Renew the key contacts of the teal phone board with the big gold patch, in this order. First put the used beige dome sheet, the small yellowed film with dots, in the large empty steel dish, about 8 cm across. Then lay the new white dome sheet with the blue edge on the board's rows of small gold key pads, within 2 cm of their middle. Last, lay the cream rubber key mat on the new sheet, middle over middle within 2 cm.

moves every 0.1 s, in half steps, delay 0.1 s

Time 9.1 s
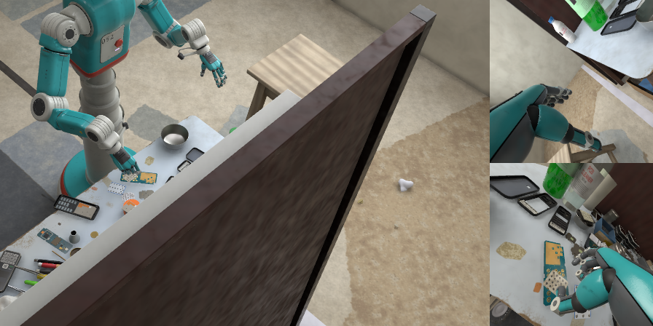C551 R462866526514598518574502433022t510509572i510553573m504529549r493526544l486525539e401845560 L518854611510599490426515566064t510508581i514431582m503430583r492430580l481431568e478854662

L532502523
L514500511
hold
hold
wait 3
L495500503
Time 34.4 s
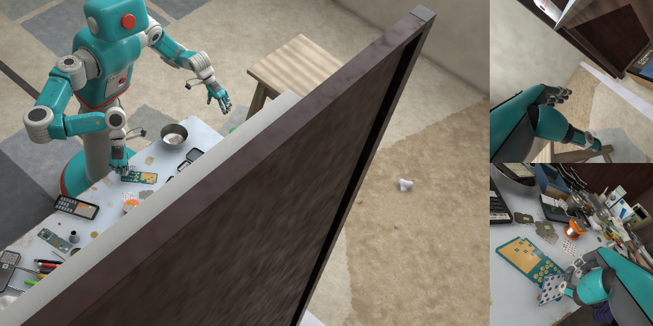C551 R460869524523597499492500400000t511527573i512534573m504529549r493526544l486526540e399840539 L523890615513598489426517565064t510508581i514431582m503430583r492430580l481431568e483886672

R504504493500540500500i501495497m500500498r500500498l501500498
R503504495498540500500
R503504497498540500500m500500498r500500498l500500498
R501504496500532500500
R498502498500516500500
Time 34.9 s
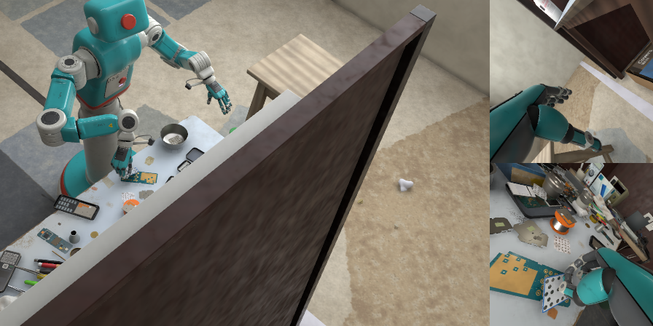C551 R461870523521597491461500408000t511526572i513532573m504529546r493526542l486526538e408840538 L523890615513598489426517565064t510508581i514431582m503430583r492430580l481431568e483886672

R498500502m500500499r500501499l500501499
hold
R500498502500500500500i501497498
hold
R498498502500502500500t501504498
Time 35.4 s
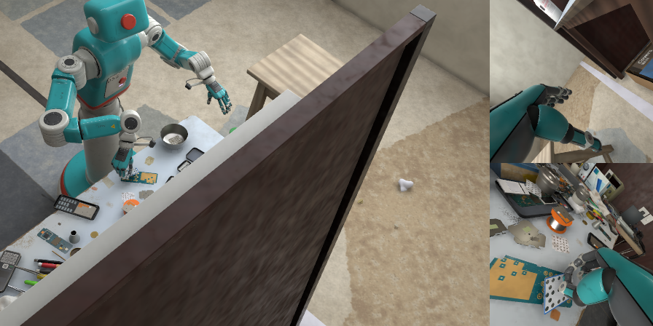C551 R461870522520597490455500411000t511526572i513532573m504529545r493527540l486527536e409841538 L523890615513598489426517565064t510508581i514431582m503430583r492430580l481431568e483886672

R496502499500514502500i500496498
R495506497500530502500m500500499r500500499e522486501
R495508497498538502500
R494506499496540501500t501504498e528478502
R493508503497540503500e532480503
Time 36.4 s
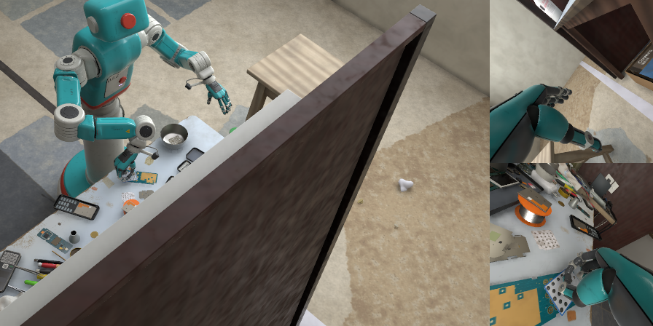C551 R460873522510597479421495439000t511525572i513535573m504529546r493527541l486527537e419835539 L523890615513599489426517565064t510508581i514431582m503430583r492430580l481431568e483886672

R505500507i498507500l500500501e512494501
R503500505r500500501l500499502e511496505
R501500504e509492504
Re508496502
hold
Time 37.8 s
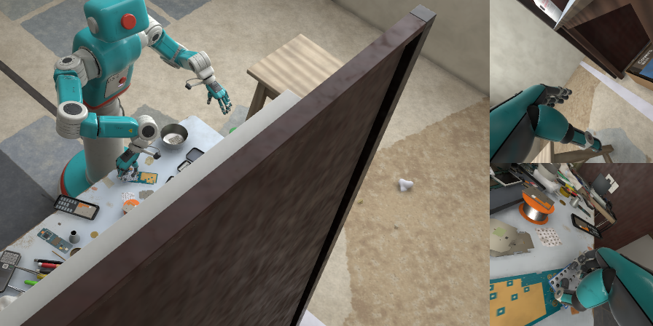C551 R461874523510597479421495439007t511519572i511543573m504529549r493527543l485526539e421833539 L523890615513598489426517565064t510508581i514431582m503430583r492430580l481431568e483886672

R504468501500496500500t499481503i499521504e509476506
R515448499500490500500t499480507i499521507e510456512
R526438495500482498500t500484506e515448518
R538440494499476496500i500507502e522456519
R547452492499472496500t500495501i500503501e525470518
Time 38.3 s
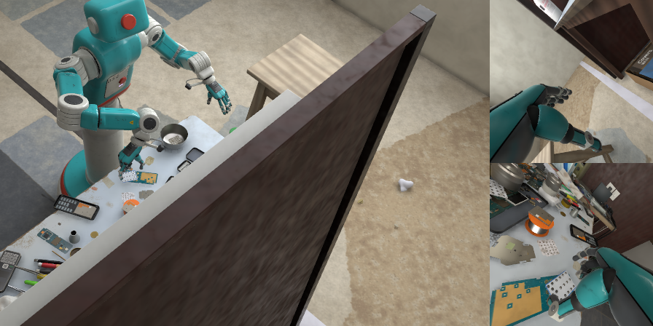C551 R463866522511597480424495435037t510499578i510565579m504529549r493527543l485526539e422825542 L523890615513599489426517565064t510508581i514431582m503430583r492430580l481431568e483886672

R545472492499466496500
R541488493499462496500
R543496493501462496500
R547500492501462496500
R549500490499462494500
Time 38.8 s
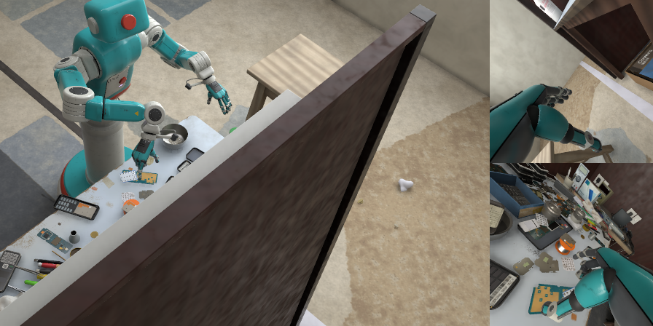C551 R476858520521597486449498414047t510492580i510569580m504529549r493527543l485526539e426821544 L523890615513598488426517565064t510508581i514431582m503430583r492430580l481431568e484886672

R549500490499462494500
R547500490501462494500
R547500490501460496500
R549502490499460496500
R547502492499462494500
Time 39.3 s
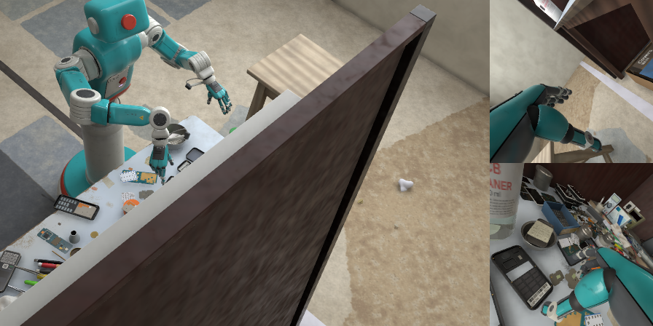C551 R490858517528596495482500402047t510492580i510569580m504529549r493527543l485526539e430824545 L523890615513598488426517565064t510508581i514431582m503430583r492430580l481431568e484886672

R543500493499466494500
R537500492499470496500
R528500496501478496500
R515498499500488498500
R504498501
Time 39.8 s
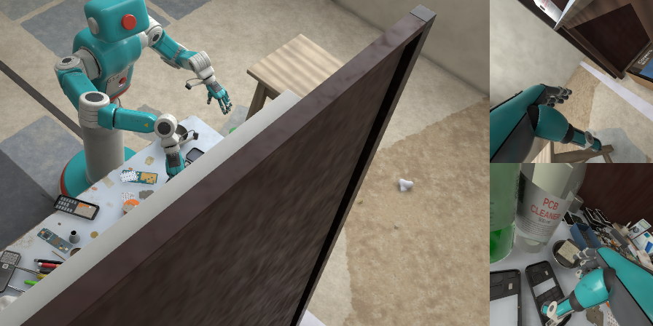C551 R502859515532595504511500401047t510492580i510569580m504529549r493527543l485526539e435827546 L523890615513599488426517565064t510508581i514431582m503430583r492430580l481431568e484886672

R500500500500498498500
R498500502
R496498501500500500500
hold
hold
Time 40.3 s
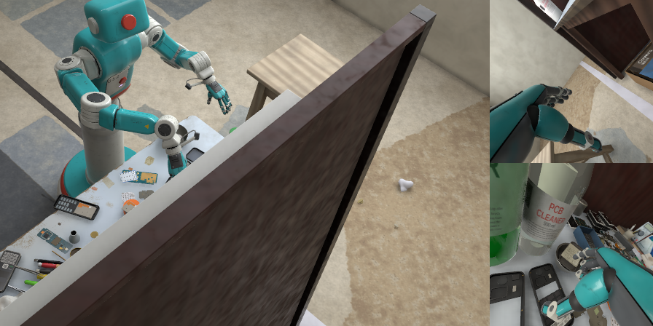C551 R503859515532594505513500401047t510492580i510569580m504529549r493527543l485526539e436828546 L523890615513599488426517565064t510508581i514431582m503430583r492430580l481431568e484886672

hold
R498516502
R498532502
R498532502
R498522502
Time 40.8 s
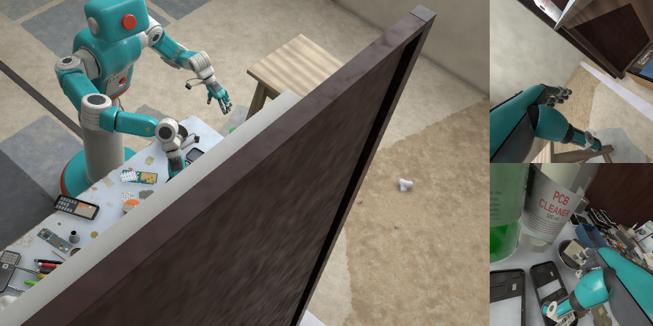C551 R503863515532595504513500401047t510492580i510569580m504529549r493527543l485526539e436829546 L523890615513599488426517565064t510508581i514431582m503430583r492430580l481431568e484886672

R496514501
R496510501
hold
R497500505
R496500509
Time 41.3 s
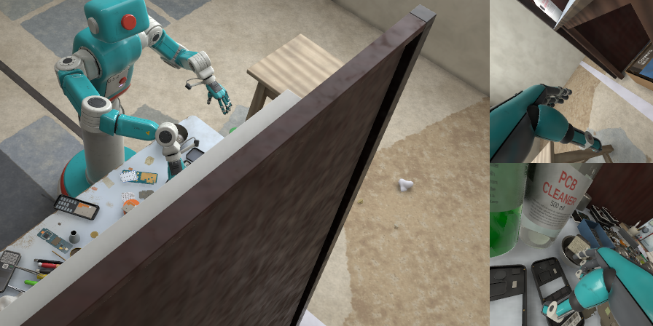C551 R503866515532595504513500401047t510492580i510570580m504529549r493527543l485526539e436831545 L523890615513598488426517565064t510508581i514431582m503430583r492430580l481431568e484886672

R495500513
R494500517
R494498519
R496498520
R496500518
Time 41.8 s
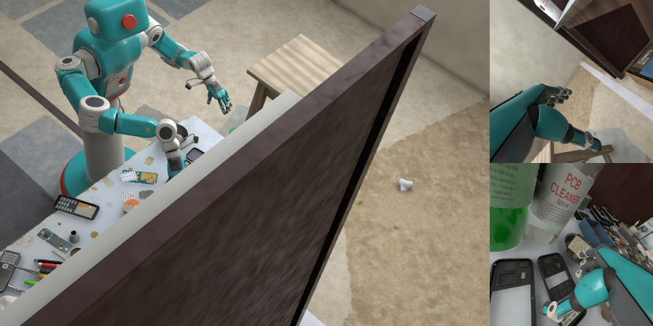C551 R502866518532595504513500401047t510492580i510570580m504529549r493527543l485526539e435831545 L523890615513599488426517565064t510508581i514431582m503430583r492430580l481431568e484886672

R495500513
R496498509
R497492505
R497486503
R498480502e507490506
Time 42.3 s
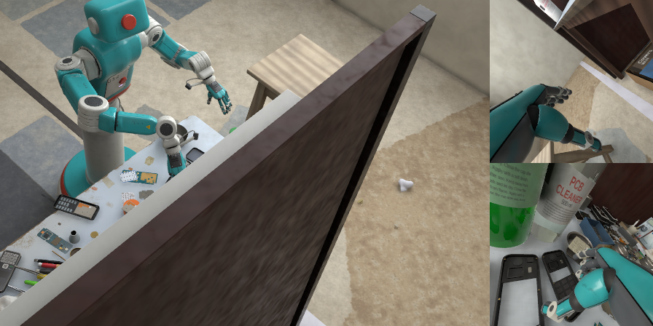C551 R502865521532595504513500401047t510492580i510570580m504529549r493527543l485526539e434830545 L523890615513599488426517565064t510508581i514431582m503430583r492430580l481431568e484886672

R498478498t500502499i500497498e505488507
R500482482t500505497i500495497
R502490464i500496497
R506496446496498499500t500504496i500496496
R508498436494500499500t500504496i500496496
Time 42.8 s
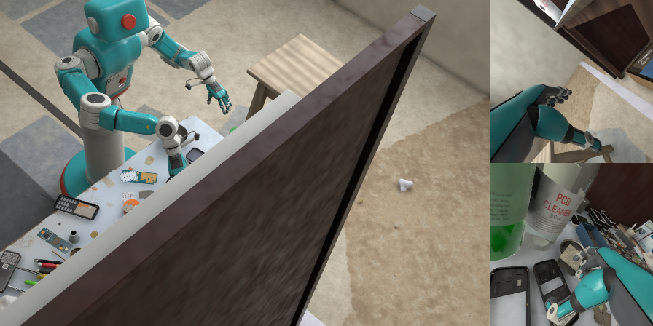C551 R503861515532595504513500401039t510497577i510564577m504529549r493527543l485526539e436828546 L523890615513598488426517565064t510508581i514431582m503430583r492430580l481431568e483886672

R507502442492500498500t500504500i500498500l501500500
R505504460492500498500t500511500i501489499m500500498r500500499l501500499
R498502479t500502499i500499500m500499500r500499500l501500500
Rt500507499i501492498m500500499r500500499
Rt500513497i501488496m500500498r500500498l500500499
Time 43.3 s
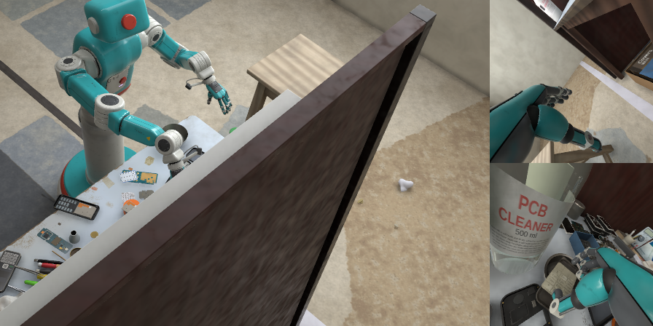C551 R505862503533594500514495401027t510505575i510556575m504529549r494526543l486526539e444833550 L524890615513598488426517565064t510508581i514431582m503430583r492430580l481431568e483886672

R495500505t500496499i500505499m500500501r500500501l500500501
Rt500491499i499510500m500500501r500500501
Rl500500501
hold
Rt500497501i500503501
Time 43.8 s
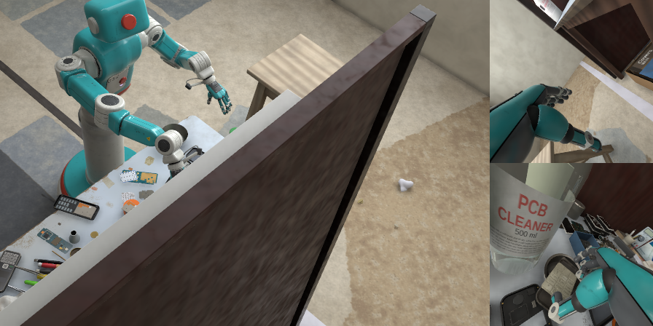C551 R505862504533594500514495401033t510502573i510560573m504529549r494526543l486526539e444833550 L523890615513599488426517565064t510508581i514431582m503430583r492430580l481431568e483886672

R493506505
R492512507500502500500
R494510507
R495504505
hold
hold
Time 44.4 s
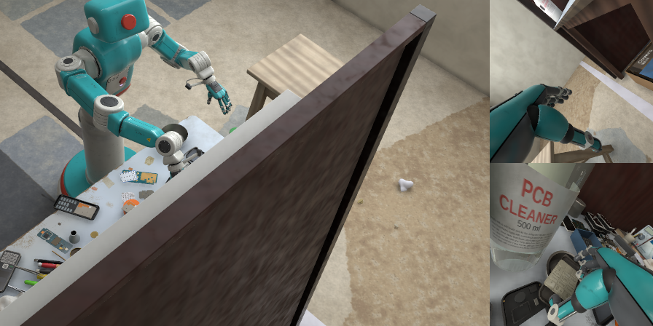C551 R505864504533594499513495401036t510500574i510563575m504529549r494526543l486526539e444834550 L523890615513599488426517565064t510508581i514431582m503430583r492430580l481431568e483886672

hold
hold
R493498505
R490498506
hold
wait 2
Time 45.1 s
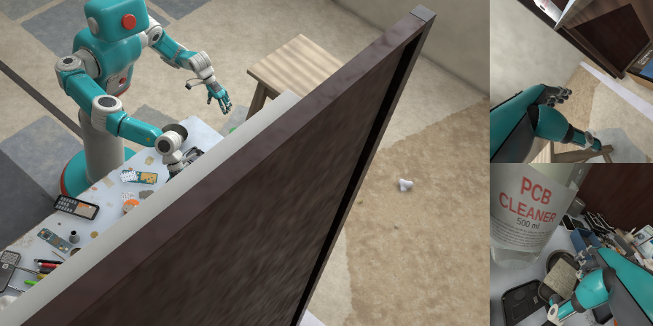C551 R505864504533594499513495401036t510500574i510563575m504529549r494526543l486526539e442833549 L523890615513598488426517565064t510508581i514431582m503430583r492430580l481431568e483886672

R495508503t500501499i500498499
R496514501t500504499i500496500
R496514501t500501499i500499499
R495508503
R495506505
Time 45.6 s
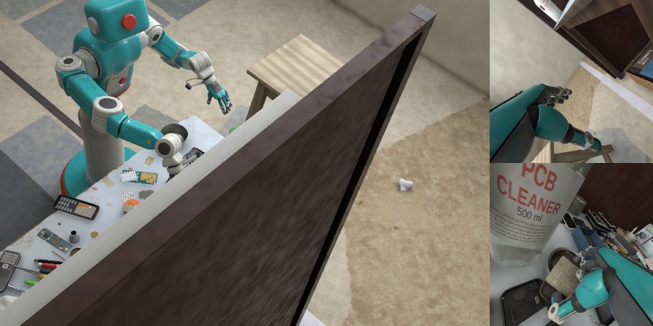C551 R505866504533594499513495401032t510502573i510560574m504529549r494526543l486526539e443835549 L523890615513599488426517565064t510508581i514431582m503430583r492430580l481431568e483886672

R495504503
R495502503
R495502503
Rt500505499i500495499
hold
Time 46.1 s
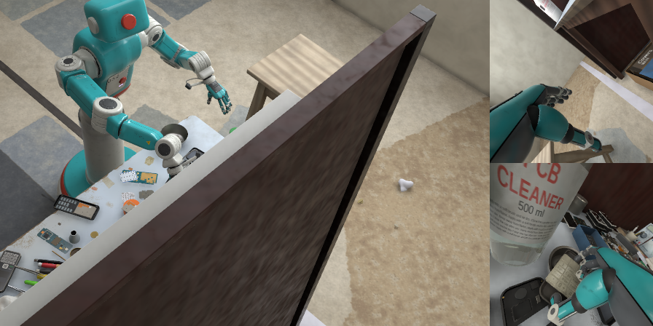C551 R505867504533594499513495401033t511501573i510561573m504529549r494526543l486526539e443835549 L523890616513598488426517565064t510508581i514431582m503430583r492430580l481431568e483886672

Ri500495500
Rt499501500i500496500
Rt499504500i501492499m500500499r500500499l500500499
Rt499508499i501489498m500500498r500500498l500500498
Rt499510499i501489498
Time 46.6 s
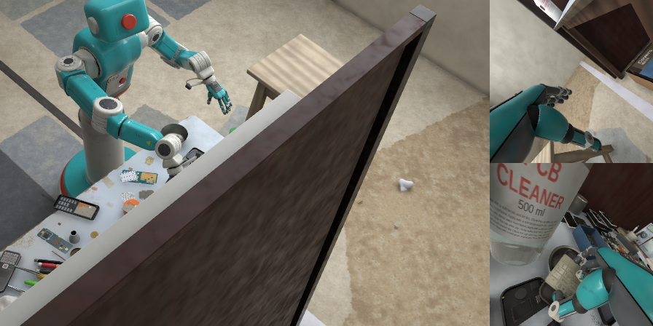C551 R505867504533594499513495401028t511504572i510557572m504529548r494526543l486526539e443835549 L523890615513599488426517565064t510508581i514431582m503430583r492430580l481431568e483886672

Rt500510499m500500498r500500498l501500498
Rm500500498r500500498
Rt499508499m500500498l501500498
Rt499509499m500500498r500500498
hold
R495500503
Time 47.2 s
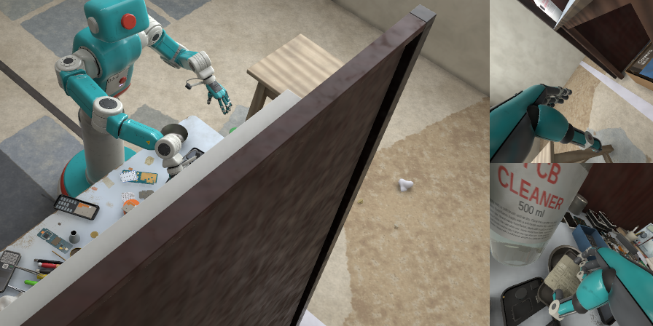C551 R505867504533594499513495401027t511505573i510556572m504529545r494526540l487526536e443835549 L523890616513598488426517565064t510508581i514431582m503430583r492430580l481431568e483886672

R495498503m500500498r500501499l500501499
R495494503
R495490503
R495484505
R494480509
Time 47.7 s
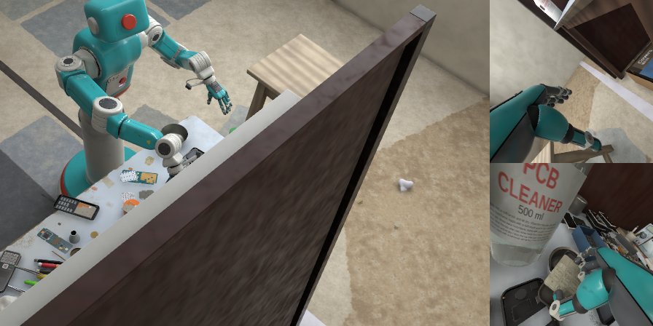C551 R505866504533594499513495401027t510505573i510555572m504529542r494527538l486527534e443835549 L524890615513599489426517565064t510508581i514431582m503430583r492430580l481431568e483886672

R493476513498496502500
R494474519497488503500
R489476522497478503500
R480480524495472505500
R470488524494470507500e455484480
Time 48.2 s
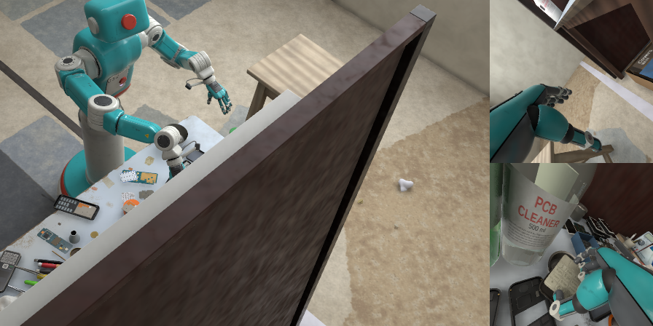C551 R504860507531595500521494402027t510505573i510555572m504529542r494527538l486527534e439831547 L524890615513598488426517565064t510508581i514431582m503430583r492430580l481431568e483886672

R463498520494466507500t501507499i501494500m500501499r499501499l500501499
R457506519494464507500t501504498i501496500m500501500l500501500
R453508518494462507500m500500501
R452508520494462507500r500500501l500500501
R452508520494462509500t499505499i501493499
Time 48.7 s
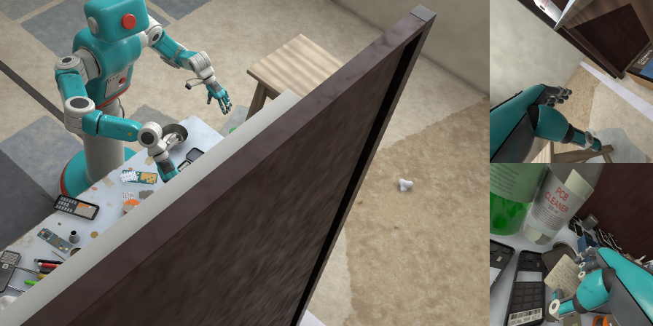C551 R495860512524597504550490414027t511506573i510556573m504530542r493528538l486528534e424829541 L523890615513599488426517565064t510508581i514431582m503430583r492430580l481431568e483886672

R453508518494462509500i500492499
R453506518496462509500t499506499i501491499m500500499r500500499
R452508520494464509500t500507498i501490498l500500499
R452508520494464507500t500509498i501489498
R452508520494462507500r500501499
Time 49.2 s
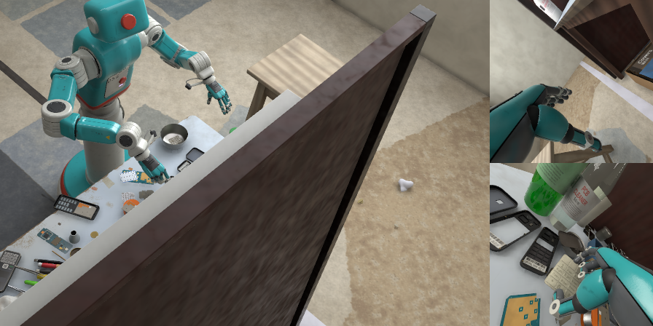C551 R482863517515599505577491437027t510506573i510556573m504529542r493528538l486527535e410832539 L523890615513599489426517565064t510508581i514431582m503430583r492430580l481431568e483886672

R454508521494462509500
R454508521494462509500
R455508519494462509500
R455508519494462507500
R454506521494464507500
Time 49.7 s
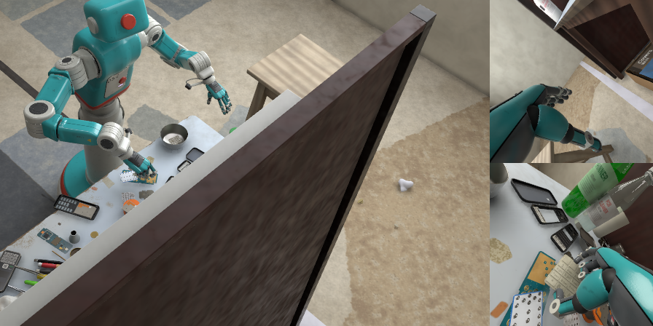C551 R470865521507600503594495467027t511506573i510556573m504529542r493529537l486527534e399835539 L523890615513599489426517565064t510508581i514431582m503430583r492430580l481431568e483886672

R459506518494468507500
R468504515496474507500
R479504512497482505500
R486502507497488503500
R491500504500492502500
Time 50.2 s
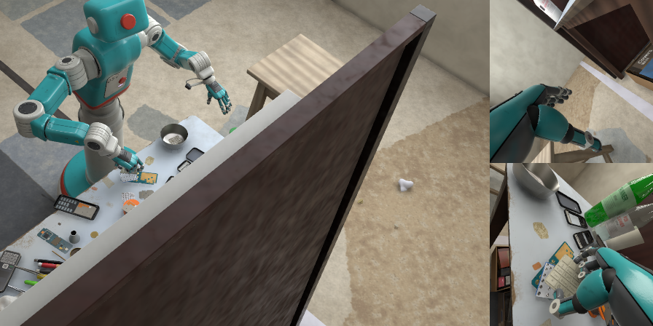C551 R461867525501600500600499493027t511506573i510556573m504529542r493529537l486527534e392837541 L523890615513599489426517565064t510508581i514431582m503430583r492430580l481431568e483886672

hold
hold
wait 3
R502500502
hold
R502498502
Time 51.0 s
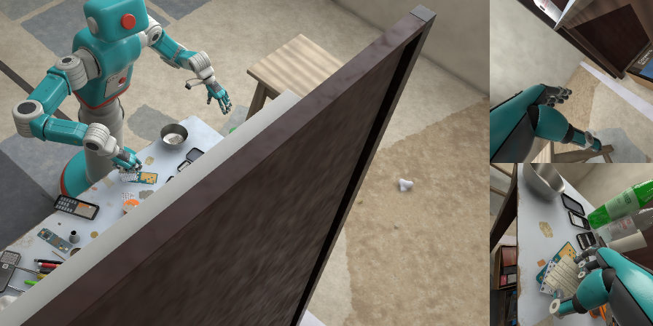C551 R460867525500600500600500496027t511506573i510556573m504529542r493529537l486527534e392837541 L523890615513598489426517565064t510508581i514431582m503430583r492430580l481431568e483886672

hold
R500498502
hold
R500504502
R500516502
R500528502
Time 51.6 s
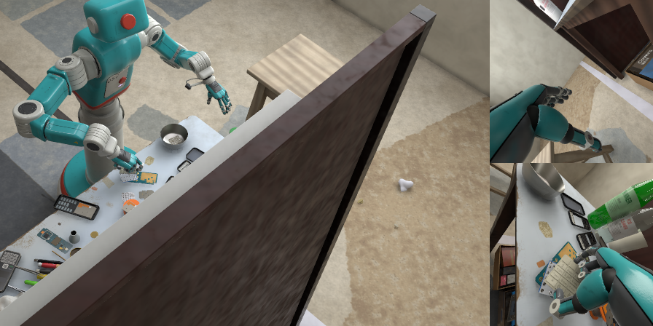C551 R460868525500600500600500496027t511506573i510556573m504529542r493529537l486527534e392837541 L523890615513598489426517565064t510508581i514431582m503430583r492430580l481431568e483886672

R500532502
R500526502t500505499i501493500
R500512502t500501500i500499500
Rt500498500i500502500
Rt500496500i500504500
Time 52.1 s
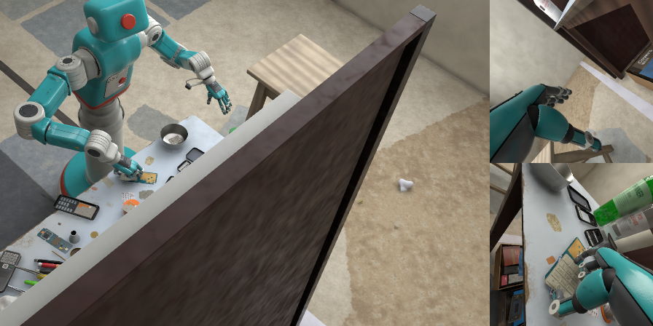C551 R461874525500600500600500496028t511505573i510557573m504529542r493529537l486527534e392839541 L523890615513598489426517565064t510508581i514431582m503430583r492430580l481431568e483886672

Rt501495502i500505502
Rt500496501m500500502r500500501l500499501
Rm500500504r500498504l500499502
Rm500499505r500499502l501498503
Rm500500504r500499504l501499503
